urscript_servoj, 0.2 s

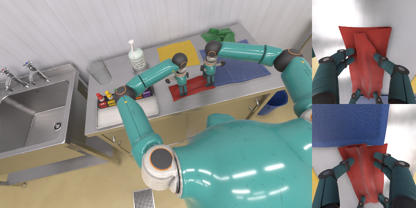R joints 78 41 -61 91 78 -94 -116, 487 -98 923, 3 0 -100, -100 0 -3, 45, tips 0 -32 145, 12 31 146, -12 30 146. L joints 85 39 -70 93 -97 89 71, 467 61 923, 2 -1 -100, 100 1 2, 46, tips 0 32 146, 12 -31 147, -12 -31 147. Torso joints 483. Base. Camera -52 177 1665, 53 6 -85, -18 -97 -18
servoj([1.3660, 0.7128, -1.0642, 1.5962, 1.3646, -1.6456, -2.0231]) # right
rq_move(163) # right
set_thumb([0.000, -0.032, 0.145]) # right
set_index([0.012, 0.031, 0.146]) # right
set_middle([-0.012, 0.030, 0.146]) # right
servoj([1.4809, 0.6860, -1.2186, 1.6294, -1.6874, 1.5499, 1.2450]) # left
rq_move(163) # left
set_thumb([0.000, 0.032, 0.146]) # left
set_index([0.012, -0.031, 0.147]) # left
set_middle([-0.012, -0.031, 0.147]) # left
set_torso([0.483])
set_base([0.000, 0.000, 0.0000])

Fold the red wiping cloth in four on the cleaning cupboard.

servoj([1.3605, 0.7108, -1.0672, 1.5947, 1.3590, -1.6402, -2.0240]) # right
rq_move(162) # right
set_middle([-0.012, 0.031, 0.146]) # right
servoj([1.4756, 0.6838, -1.2221, 1.6275, -1.6929, 1.5448, 1.2443]) # left
set_thumb([0.000, 0.032, 0.145]) # left
set_middle([-0.012, -0.031, 0.146]) # left
